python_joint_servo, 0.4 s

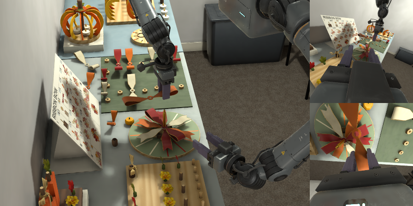R joints 76 27 -111 118 -71 -24 -2, 306 -105 147, 0 0 -100, 2 -100 0, 34. L joints -7 76 -52 99 16 59 43, 317 283 221, 33 -95 -1, -95 -33 -1, 49. Torso joints 736. Base. Camera 838 1339 1255, -26 -76 -60, -94 34 -2
right.servo_j([1.320, 0.466, -1.938, 2.051, -1.242, -0.416, -0.031])
right.gripper.move(0.034)
left.servo_j([-0.122, 1.331, -0.915, 1.729, 0.279, 1.034, 0.754])
left.gripper.move(0.049)
torso.move(0.736)
base.move(0.000, 0.000, 0.000)

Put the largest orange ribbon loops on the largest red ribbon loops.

right.servo_j([1.350, 0.188, -1.974, 1.983, -1.240, -0.370, 0.459])
right.gripper.move(0.030)
left.servo_j([-0.123, 1.332, -0.914, 1.732, 0.279, 1.033, 0.754])
